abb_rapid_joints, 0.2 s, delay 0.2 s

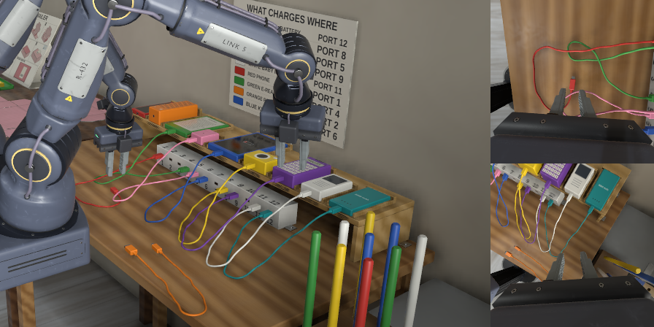R joints 44 13 14 89 -1 61 -68, 443 -446 263, 28 20 -94, 57 -82 0, 30. L joints -43 48 -28 115 -18 32 120, 392 121 69, 3 21 -98, 99 -12 0, 25. Torso joints 539. Base. Camera -403 -1260 696, 62 70 -35, 76 -65 5
T_ROB_R: MoveAbsJ [44.2,12.7,13.6,88.6,-1.4,60.7,-68.3], vmax, fine, tool0;
T_ROB_R: g_MoveTo 30.5;
T_ROB_L: MoveAbsJ [-42.6,47.6,-28.4,115.4,-18.3,32.4,120.4], vmax, fine, tool0;
T_ROB_L: g_MoveTo 24.9;
Set_torso [539.3];
Set_base [0.0,0.0,0.0];

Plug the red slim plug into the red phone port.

T_ROB_L: MoveAbsJ [-39.7,50.1,-28.7,116.2,-20.1,27.6,117.8], vmax, fine, tool0;
